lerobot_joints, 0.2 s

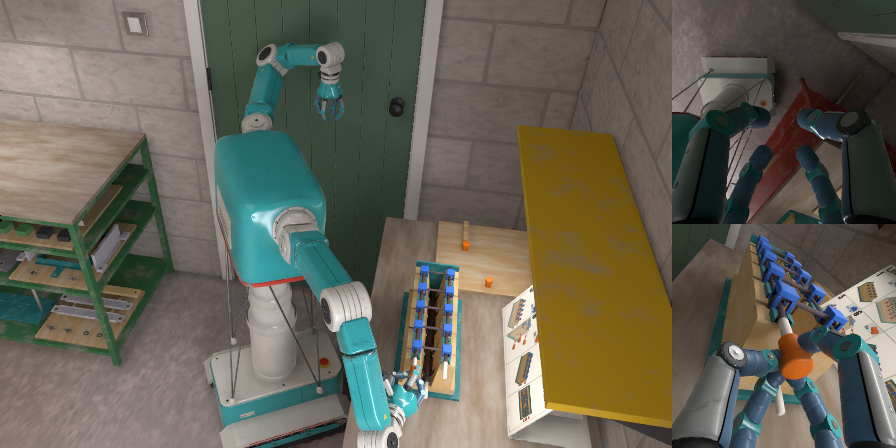R joints -3 108 -83 67 51 112 136, 194 -651 115, 71 69 -12, 65 -71 -27, 0, tips 0 -6 118, 23 0 123, 0 7 119, -2 0 118. L joints 100 88 -52 123 -53 108 112, 313 302 295, 0 0 -100, 70 71 0, 34, tips 0 23 123, 24 0 123, 0 -24 123, -24 0 124. Torso joints 333. Base. Camera -292 -1433 1287, 27 73 -62, 94 -33 1
{"right_j1.pos": -3.4, "right_j2.pos": 108.2, "right_j3.pos": -83.3, "right_j4.pos": 67.3, "right_j5.pos": 51.3, "right_j6.pos": 111.5, "right_j7.pos": 136.0, "right_grip.pos": 0, "right_thumb_x.pos": 0.0, "right_thumb_y.pos": -6.1, "right_thumb_z.pos": 118.0, "right_index_x.pos": 23.1, "right_index_y.pos": 0.0, "right_index_z.pos": 122.7, "right_middle_x.pos": 0.0, "right_middle_y.pos": 7.2, "right_middle_z.pos": 118.5, "right_ring_x.pos": -2.2, "right_ring_y.pos": 0.0, "right_ring_z.pos": 117.5, "left_j1.pos": 99.7, "left_j2.pos": 88.1, "left_j3.pos": -52.2, "left_j4.pos": 123.2, "left_j5.pos": -53.0, "left_j6.pos": 108.2, "left_j7.pos": 112.3, "left_grip.pos": 27, "left_thumb_x.pos": 0.0, "left_thumb_y.pos": 23.4, "left_thumb_z.pos": 122.8, "left_index_x.pos": 23.7, "left_index_y.pos": 0.0, "left_index_z.pos": 123.4, "left_middle_x.pos": 0.0, "left_middle_y.pos": -23.5, "left_middle_z.pos": 123.0, "left_ring_x.pos": -24.1, "left_ring_y.pos": 0.0, "left_ring_z.pos": 123.5, "t1.pos": 332.8, "forward.pos": 0.0, "left.pos": 0.0, "turn_left.pos": 0.0}

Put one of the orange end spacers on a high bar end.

{"right_j1.pos": -3.1, "right_j2.pos": 109.0, "right_j3.pos": -83.0, "right_j4.pos": 69.0, "right_j5.pos": 50.7, "right_j6.pos": 110.2, "right_j7.pos": 135.6, "right_grip.pos": 0, "right_thumb_x.pos": 0.0, "right_thumb_y.pos": 3.3, "right_thumb_z.pos": 111.9, "right_index_x.pos": -9.9, "right_index_y.pos": 0.0, "right_index_z.pos": 103.5, "right_middle_x.pos": 0.0, "right_middle_y.pos": -11.6, "right_middle_z.pos": 103.8, "right_ring_x.pos": 14.3, "right_ring_y.pos": 0.0, "right_ring_z.pos": 103.8, "left_j1.pos": 99.6, "left_j2.pos": 88.1, "left_j3.pos": -52.2, "left_j4.pos": 123.2, "left_j5.pos": -53.1, "left_j6.pos": 108.2, "left_j7.pos": 112.2, "left_grip.pos": 26, "left_thumb_x.pos": 0.0, "left_thumb_y.pos": 23.0, "left_thumb_z.pos": 122.9, "left_index_x.pos": 23.8, "left_index_y.pos": 0.0, "left_index_z.pos": 123.3, "left_middle_x.pos": 0.0, "left_middle_y.pos": -24.5, "left_middle_z.pos": 123.0, "left_ring_x.pos": -24.2, "left_ring_y.pos": 0.0, "left_ring_z.pos": 123.5, "t1.pos": 332.7, "forward.pos": 0.0, "left.pos": 0.0, "turn_left.pos": 0.0}
